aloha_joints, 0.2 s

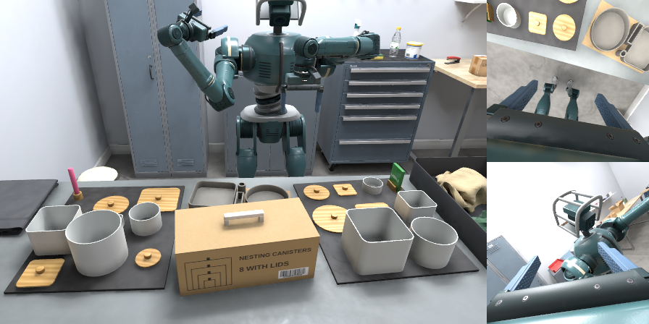R joints 72 3 32 90 -28 115 38, 280 -285 538, -77 63 11, 56 74 -37, 110. L joints 109 13 -94 79 -72 94 -114, 480 13 274, 0 0 -100, 0 -100 0, 110. Torso joints 429. Base. Camera 1583 -277 696, -87 7 -49, 8 100 0
[1.908, 0.223, -1.640, 1.371, -1.250, 1.642, -1.994, 1.00, 1.259, 0.057, 0.552, 1.565, -0.495, 2.005, 0.667, 1.00, 0.429, 0.000, 0.000, 0.000]

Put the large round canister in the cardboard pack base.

[1.909, 0.222, -1.639, 1.370, -1.249, 1.643, -1.993, 1.00, 1.135, 0.257, 0.330, 1.612, -0.477, 2.010, 0.395, 1.00, 0.429, 0.000, 0.000, 0.000]
